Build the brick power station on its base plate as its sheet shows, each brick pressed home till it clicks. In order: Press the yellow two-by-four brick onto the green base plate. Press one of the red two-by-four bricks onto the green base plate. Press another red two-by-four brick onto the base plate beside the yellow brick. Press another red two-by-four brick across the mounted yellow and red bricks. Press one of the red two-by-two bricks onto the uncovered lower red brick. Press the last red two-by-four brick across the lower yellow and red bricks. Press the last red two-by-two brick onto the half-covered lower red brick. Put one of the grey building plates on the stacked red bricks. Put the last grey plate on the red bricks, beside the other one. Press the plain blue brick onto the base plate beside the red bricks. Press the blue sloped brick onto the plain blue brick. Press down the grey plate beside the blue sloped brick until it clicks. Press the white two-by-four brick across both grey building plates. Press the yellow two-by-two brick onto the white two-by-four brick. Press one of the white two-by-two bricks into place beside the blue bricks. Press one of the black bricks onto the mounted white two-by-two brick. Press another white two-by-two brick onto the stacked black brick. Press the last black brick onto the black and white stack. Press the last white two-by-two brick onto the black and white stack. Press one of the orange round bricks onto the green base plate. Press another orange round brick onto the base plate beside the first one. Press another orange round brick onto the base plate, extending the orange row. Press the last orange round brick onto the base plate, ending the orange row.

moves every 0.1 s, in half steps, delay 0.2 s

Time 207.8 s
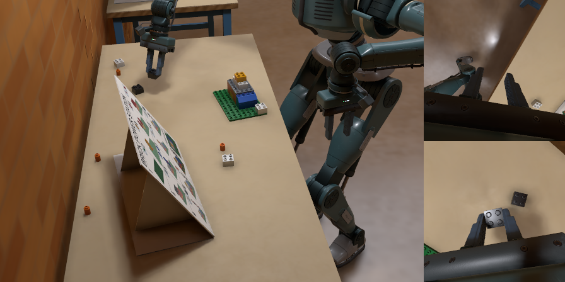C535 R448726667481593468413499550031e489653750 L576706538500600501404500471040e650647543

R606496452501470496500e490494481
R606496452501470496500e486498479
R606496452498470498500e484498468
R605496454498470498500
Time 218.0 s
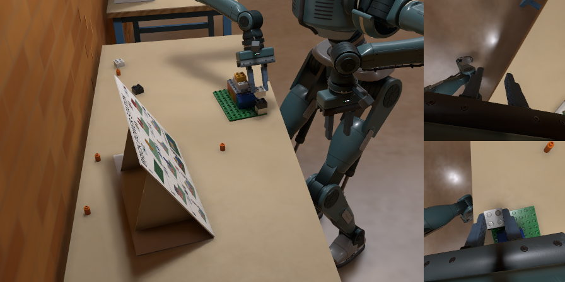C535 R532723626511591459403499474030e477655702 L576706538500600501404500471040e650647543

R500520500
R500508500
hold
hold
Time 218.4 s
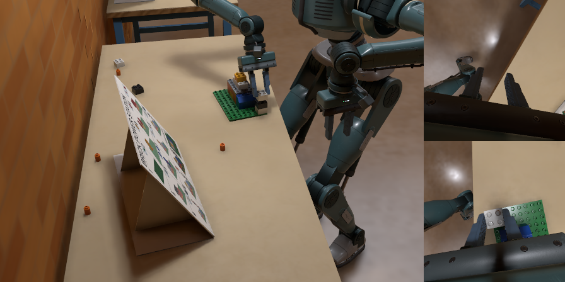C535 R534728629512591460404500472030e477659703 L576706538500600501404500471040e650647543

R500502500
R500506500e498498500
R500508500e498498500
R500506500
R502506500
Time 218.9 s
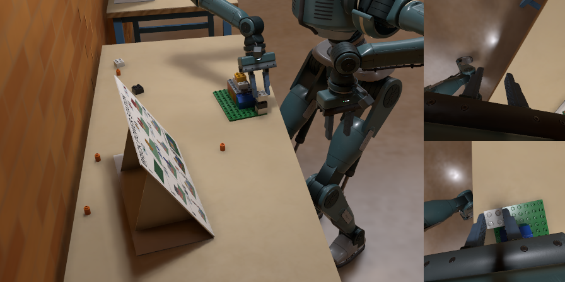C535 R534729630512591460404500472030e477659703 L576706538500600500404500471040e650647543

R500510500
R500516500
R500524498
R500522498500500500500
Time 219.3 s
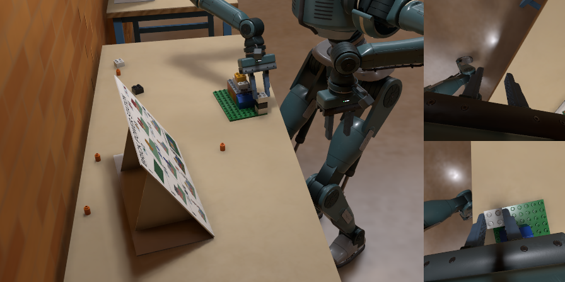C535 R534731630512591460404500472030e478660703 L576706538500600500404500471040e650647543

hold
R500512500
R500506500
R500504500
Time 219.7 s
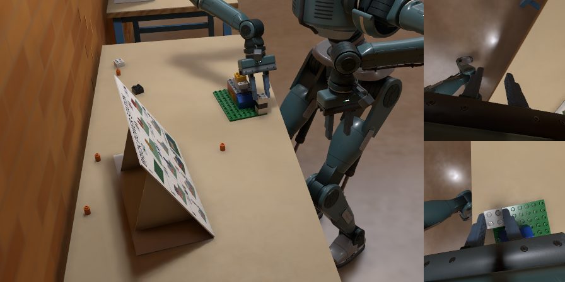C535 R534731630512591459404500472030e478661703 L576706538500600500404500471040e650646543

hold
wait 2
R500504500500500500510
R500504500500500500509
hold
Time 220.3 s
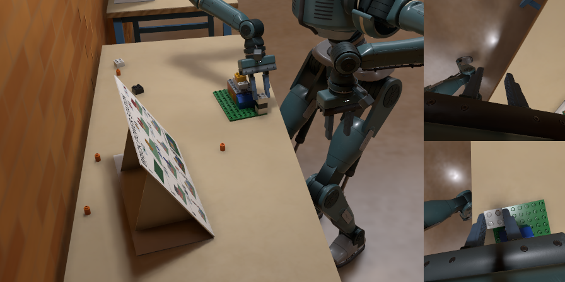C535 R534731630512591459404500472030e478661703 L576706538500600500404500471040e650647543

hold
R500488500
R500470500
R495456503502500500500e497462504
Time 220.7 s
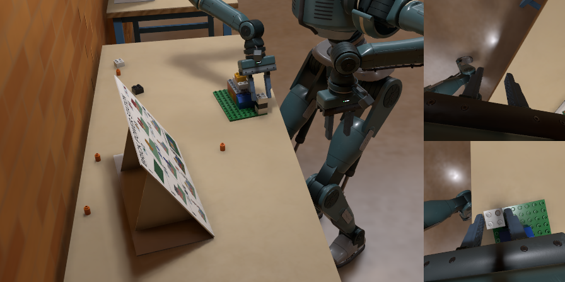C535 R534732630512591459404500472039e478661703 L576706538500600500404500471040e650647543

R484456507502498500500
R462464515504498503519
R436476524505496503500
R416488532507494504500
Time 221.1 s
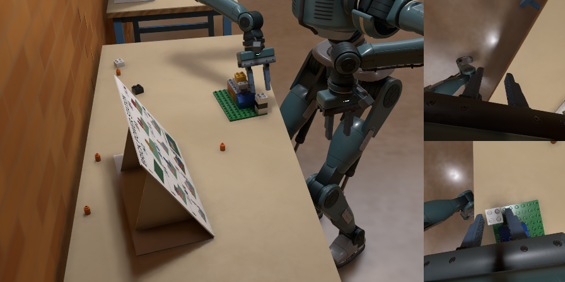C535 R533724630512591460404500471039e477655705 L576706538500600501404500471040e650647543

R404496537509494506500
R398502540511494506500e511480568
R398506540511494506500
R398506540511492506500
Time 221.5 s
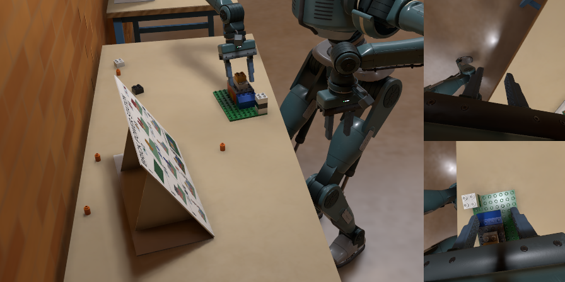C535 R519721636511593464405499468058e478649720 L576706538500600501404500471040e650647543

R399506543513492507500
R399508543513492507500
R397508542513492507500
R398508540513492507500
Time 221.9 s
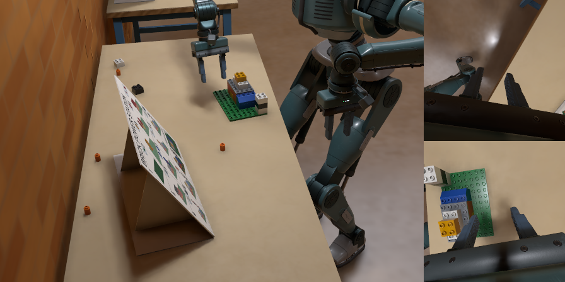C535 R497721645509596472407498463058e481648731 L576706538500600500404500471040e650647543

R400506541513492507500e502496502
R400506541513492507500e500496500
R398506540511492506500e499498496
R400508541511492504500e495500485
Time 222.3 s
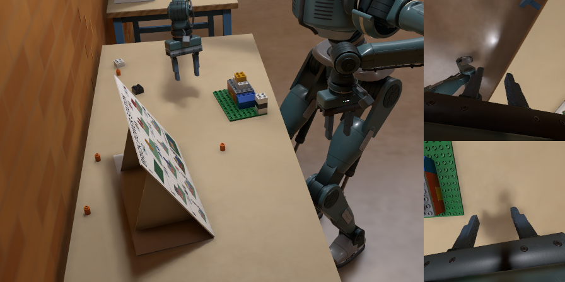C535 R475723654506598482410497457058e482648735 L576706538500600500404500471040e650647543

R400508541513492505500
R402510539511492506500
R404514537509494506500
R415520534509494504500
